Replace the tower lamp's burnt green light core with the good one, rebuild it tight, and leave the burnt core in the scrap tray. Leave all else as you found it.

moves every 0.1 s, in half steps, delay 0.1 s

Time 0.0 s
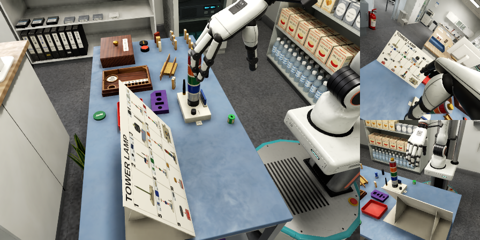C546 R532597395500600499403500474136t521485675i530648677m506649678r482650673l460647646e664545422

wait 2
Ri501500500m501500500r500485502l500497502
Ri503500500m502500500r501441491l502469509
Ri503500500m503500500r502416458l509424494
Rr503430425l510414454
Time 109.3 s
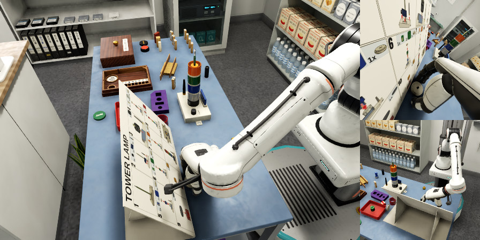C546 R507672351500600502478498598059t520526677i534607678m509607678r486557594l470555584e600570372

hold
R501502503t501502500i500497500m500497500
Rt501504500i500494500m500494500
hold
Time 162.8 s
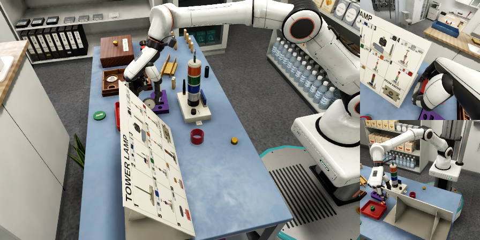C546 R468644416519595475406510468025t521535676i522598678m509564589r485560580l469559573e586575423

R533476510503512503500
R548462513504516506500
R558462510507518505500
R567462497511520506500
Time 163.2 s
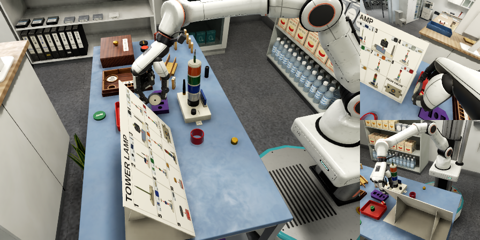C546 R475639418513596475403508478025t521535676i522598678m509564589r485560580l469559573e595566422

R573466482516522504500
R576472466522520504500
R576482455528518504500
R571494445533514503500
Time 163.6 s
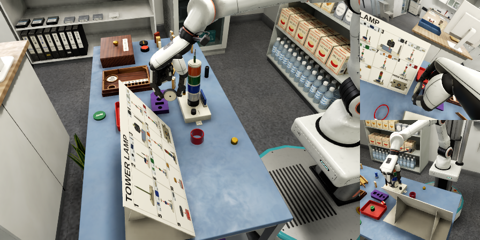C546 R493633413505599488400505497025t521535676i522598678m509564589r485560580l469559573e622549412

R561502439535506502500
R548512439537498503500
R537518439537494503500
R532524435537492503500
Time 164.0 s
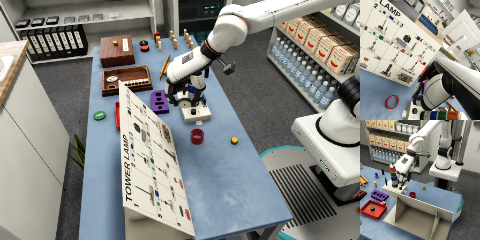C546 R503635403502599511400502501025t521535676i522598678m509564589r485560580l469559573e633546407

R530526436537492503500
R528528440535490502500
R528530442535490502500
R524536445535492504500
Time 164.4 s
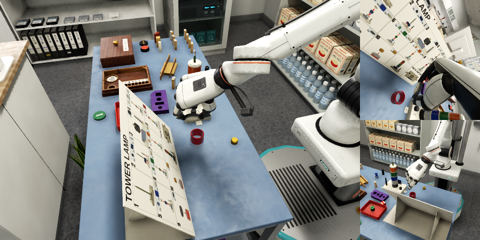C546 R510642390498591540400500494025t521535676i522598678m509564589r485560580l469559573e635546402

R521542448535492504500
R518548451535490504500
R516552455535490504500
R513554458535492504500
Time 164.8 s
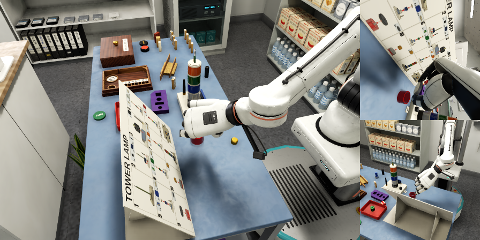C546 R513651380492578563401499488025t521535676i522598678m509564589r485560580l469559573e628548393

R512556462535492504500
R510556465533492503500
R509556469528492504500
R508546479518494502500
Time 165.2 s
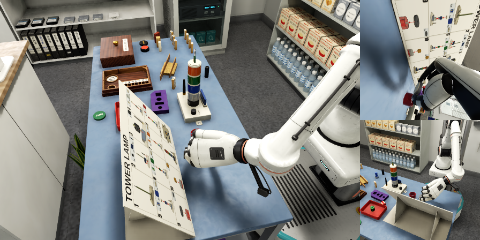C546 R515661374486562578401499483025t521535676i522598678m509564589r485560580l469559573e621553384

R505536491510498502500
R503526499
R502522501
R501512503
